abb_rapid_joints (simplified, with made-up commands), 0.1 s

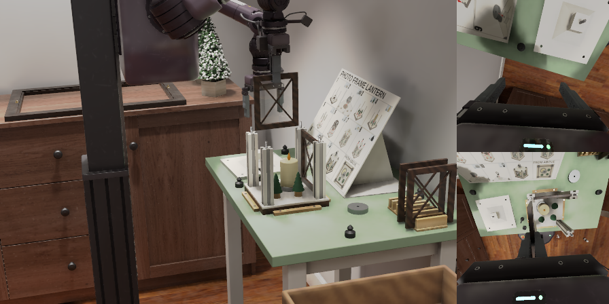R joints 123 9 -107 115 -66 24 14, 354 25 317, 1 0 -100, 3 -100 0, 7. L joints 98 71 -122 105 -66 -4 46, 412 375 136, 0 0 -100, -97 -23 0, 110. Torso joints 813. Base. Camera -124 -1646 682, 19 93 -31, 98 -21 -4
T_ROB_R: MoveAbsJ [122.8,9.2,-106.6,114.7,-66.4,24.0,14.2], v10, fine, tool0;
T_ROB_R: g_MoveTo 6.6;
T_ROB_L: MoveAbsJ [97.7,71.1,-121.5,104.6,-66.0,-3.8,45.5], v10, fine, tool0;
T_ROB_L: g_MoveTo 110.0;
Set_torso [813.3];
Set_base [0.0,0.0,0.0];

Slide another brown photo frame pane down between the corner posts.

T_ROB_R: MoveAbsJ [122.0,9.1,-107.0,114.9,-66.0,23.1,14.4], v40, fine, tool0;
T_ROB_R: g_MoveTo 0.0;
Set_base [0.1,0.0,0.0];
